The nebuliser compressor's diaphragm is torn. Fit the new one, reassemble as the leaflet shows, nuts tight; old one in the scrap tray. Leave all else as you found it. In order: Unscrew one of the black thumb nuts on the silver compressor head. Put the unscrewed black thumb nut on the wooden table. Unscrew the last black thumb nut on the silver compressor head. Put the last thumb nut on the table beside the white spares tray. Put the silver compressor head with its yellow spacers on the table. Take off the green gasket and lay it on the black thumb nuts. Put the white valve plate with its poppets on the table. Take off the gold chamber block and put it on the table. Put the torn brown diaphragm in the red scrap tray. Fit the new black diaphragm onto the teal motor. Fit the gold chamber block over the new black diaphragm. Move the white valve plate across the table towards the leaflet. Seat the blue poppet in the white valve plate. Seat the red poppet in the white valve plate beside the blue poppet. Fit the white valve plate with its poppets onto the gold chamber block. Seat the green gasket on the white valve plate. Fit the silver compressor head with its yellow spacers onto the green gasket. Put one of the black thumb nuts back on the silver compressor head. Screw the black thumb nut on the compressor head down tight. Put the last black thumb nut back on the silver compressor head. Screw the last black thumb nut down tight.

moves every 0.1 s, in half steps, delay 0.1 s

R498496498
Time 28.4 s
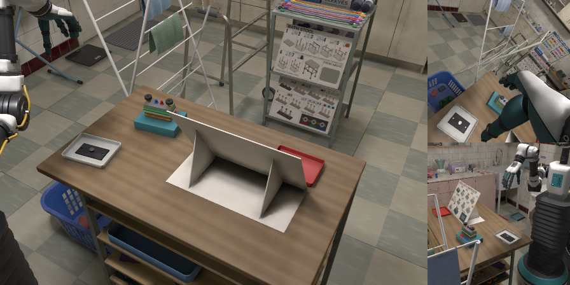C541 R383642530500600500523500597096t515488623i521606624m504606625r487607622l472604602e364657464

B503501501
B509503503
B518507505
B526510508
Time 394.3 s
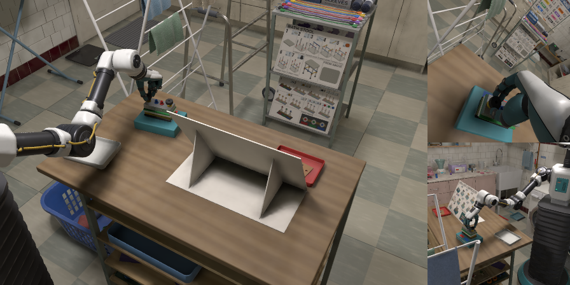C541 R437714568499600499557501582020t514529624i523565625m506563625r491540560l479539554e393693480

R498496500500610498500t502509498i500497499m500497499r500501499l500501499
R498494500500572496500t501503500i500499500m500499500r500501500l500501500
Rt501499500i500501500m500501500r500500501l500500501
R500494500500502498500t501498500i500504500m500503500
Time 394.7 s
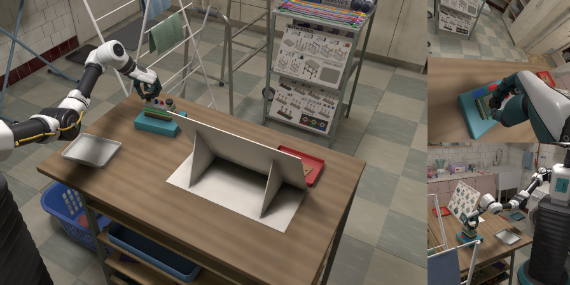C541 R437714568500600500597500524021t513529624i523565625m506564625r491540558l479540552e383685489

R498494498500490500500t502496500i500506500m500505500
R498492498498458500500i500504500
R498492498498422500500
R500494496500394500500m500502500r500500502l500500502
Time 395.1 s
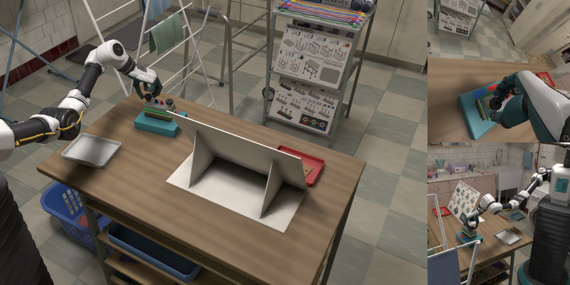C541 R437714569500600500594500534030t514524625i523570625m506568625r491540559l479540553e384687488

R500494496502382502500
R498494496502380502500r499501504
R498494498502384500500t501499500r499500504l500500502
R496498498502392500500r500501503
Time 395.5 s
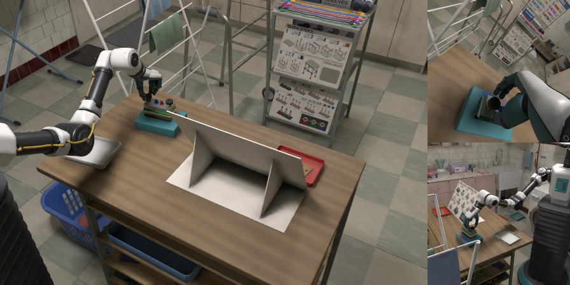C541 R437714568500600499543501590031t514524625i523570625m506570625r490540561l478540555e395693479

R498496500502408502500r500500502l500500502
R498498498500420502500r500500502
R498498498500430502500t500506500i500496500m500495500l501500503
R496496496500456502500
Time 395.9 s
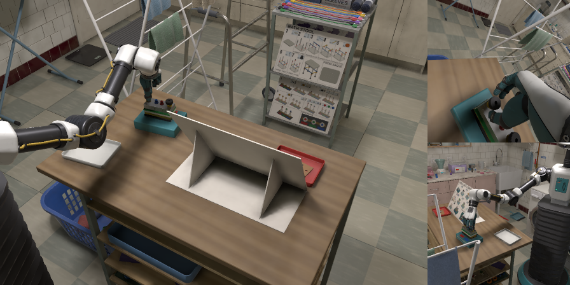C541 R437714568501600499477501597032t515523625i523570625m506570625r490540565l478539558e404684480

Ri500496500m500495500
R498496496500502500500t500503499i500499500m500500499
R498496496500512500500t501507498i500498499m500499499r500500498l500500498
R498496498500540500500t501511497i500496499m500497499r500500497
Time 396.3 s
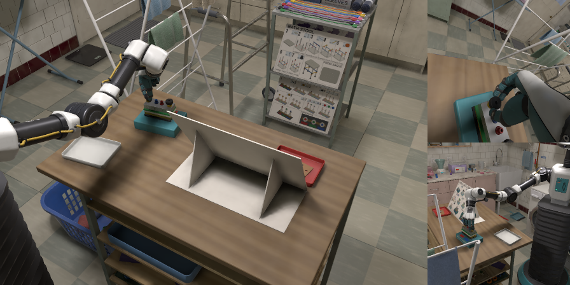C541 R437714568500600499459500591023t515528625i523566625m506565625r490540566l479539560e406678482

R496496498500568500500t501511497i499495499m500496499l501500497
R496496498500588498500t501511497i499494499m500495499r500500497
R496496498500602498500t503512497i499494498r500500497l501500498
R496496500500610498500r500500497l500500498
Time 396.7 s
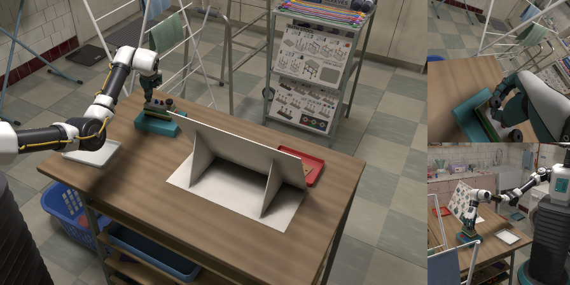C541 R438714568500600499499501600020t514530624i524566625m507564624r490540563l479540557e402688478

R496496500502618498500r500500497l500500498
R496496500500622498500i499495499l500500498
R496496500500620498500r500501497l500501498
R498496500500614498500t503510497i499496499r500500498l500500498
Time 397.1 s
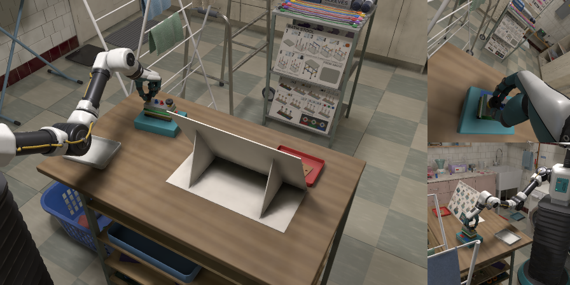C541 R437715568499600500572501570020t514529624i524565625m507563624r490540560l479540554e390693482

R498494500500576496500t501504499i500498499m500499499r499500500l501500500
Rt500499500i500501500m500501500r500500502l500500501
R500494500500504498500t501498500i500503500m500503500l500500502
R500494498500494500500t501497500i500505500m500504500
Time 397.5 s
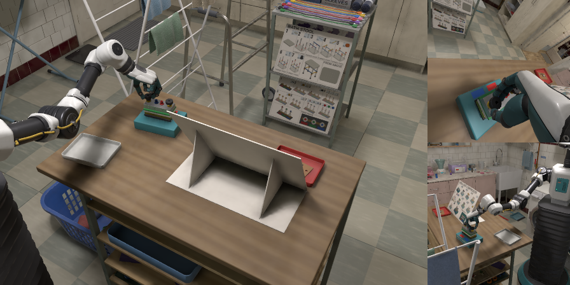C541 R437715568500600500597500522022t512528624i524565625m507564624r490540559l479540553e383685490

R498492498500462500500i500503500
R498492498500424500500t501499500i500501500
R498492496500396500500t501499500m500501500
R498494496500382500500m500502500r500500502l500500502
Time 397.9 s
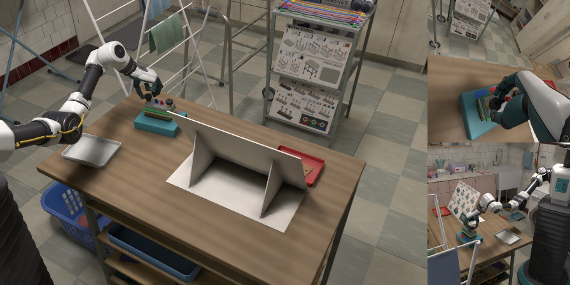C541 R437714569500600500588500547028t513525624i524569625m507568624r490540560l479540555e386690486

R498494498500378500500t501499500i500501500l501499503
R498496498500382502500i500502501m500502501r500500502
R498496498500392502500r500500502l500499502
R498498498502408502500t501499500r500500502l500500502
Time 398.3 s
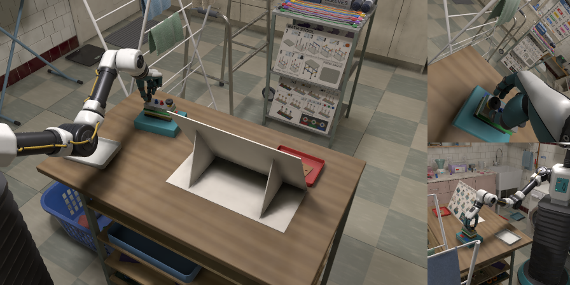C541 R437714568501600499525501597031t514524624i524569625m507570625r491540562l479539557e398692478

R496498498502418502500r500500502
R498498498500426502500t501504500i500495500m500495500r500500503
R498496498500454502500i500494500l500500501
R496494496502488502500m500495500
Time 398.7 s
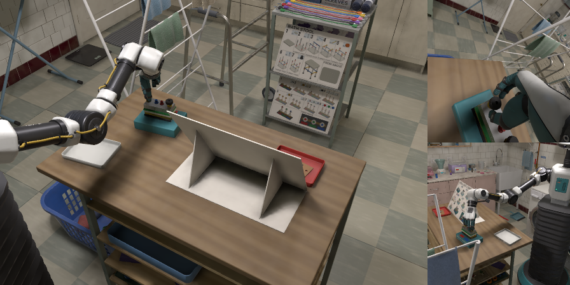C541 R437715568501600499466501594030t515524624i524569626m507570625r491540565l479539559e405680482

Rt500499500i500499500m500499500
Rt500504499i500498499m500498499r499500499l500500499
Rt501508498i499495498m499497498r500500497l501500497
Rt500505499i500497499m500498499r500500497
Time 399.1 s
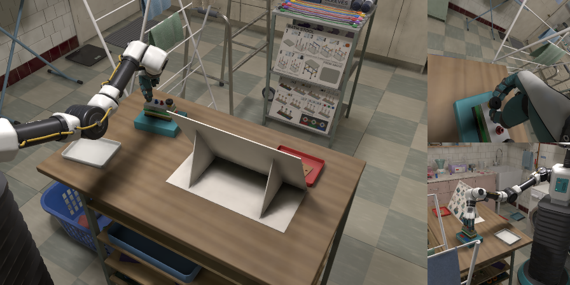C541 R437714568500600500461500592023t515528624i524565625m507565625r490540566l479539559e406679482

R498496498t500505499i500496499m500498499r500500497l501501497
Rt500506499r500500497l501500497
Rt501507498i499495499m500497499r500500497l500500498
R498496498500516500500t501508498r500500497l500500498
R498496498500552500500r500500497l500500498
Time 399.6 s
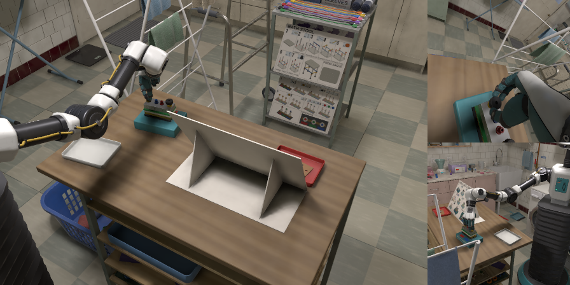C541 R437714568500600500462500592021t515529624i524564625m507564624r490540561l479539555e406679482

R498496498500582498500i499495499l500501498
R498496496500596498500t501509498m500497499r500501498l500501498
R498498498500604500500t501511497i499494498m499496499
R498498498500614500500i499493498r499501499l500501499
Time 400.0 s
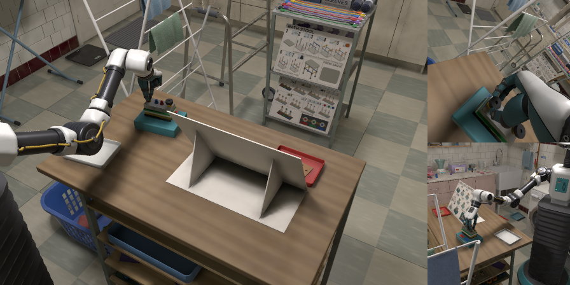C541 R437714568500600500518500598021t515529624i524565625m507564624r491540558l479540552e401690477

R498498498500620498500r499501499l500501499
R498496500498622498500m500496499
R498496500498618498500
R498496498500596498500t501507498i499497499m500498499
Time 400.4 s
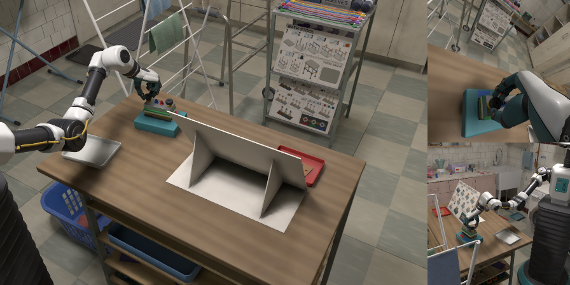C541 R437714568499600500585501553020t514528624i524563625m506563624r490541557l478541551e388692483

R498494498500552498500t501502500i500501500m499500500
Rt501499500i500503500m500502500
R500494496498498500500t501497500i500504500m500504500
R498496496498480500500
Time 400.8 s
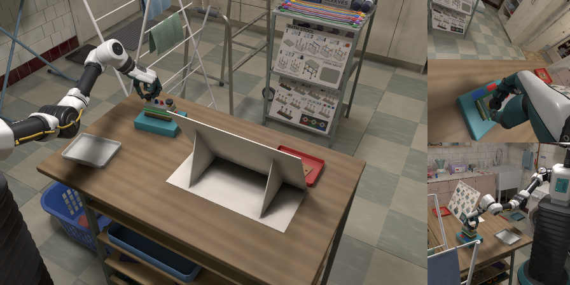C541 R437714568500600500597500523024t514526624i524565625m506564624r490541557l478541551e383685490

R498494498500444500500
R498492498500408500500i500503500m500502500r500500502l500499501
R498494496500386500500m500502500r500499504l500499504
R498494496500378500500t501499501m501502501l500499503
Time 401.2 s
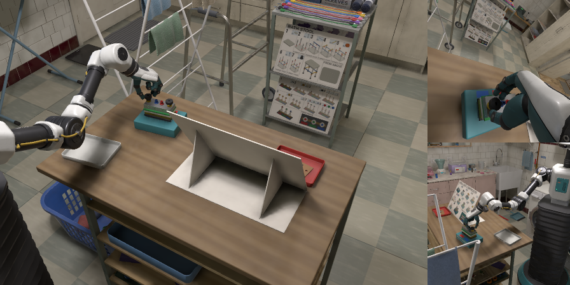C541 R437714568500600499578500563029t514525624i524569625m506568624r490541558l478541552e387691485

R498496498500380502500r500499506l501499505
R498496498502384502500l501499504
R498498498502398502500m500501500r500500504l501499504
R496498498502414502500l500500502
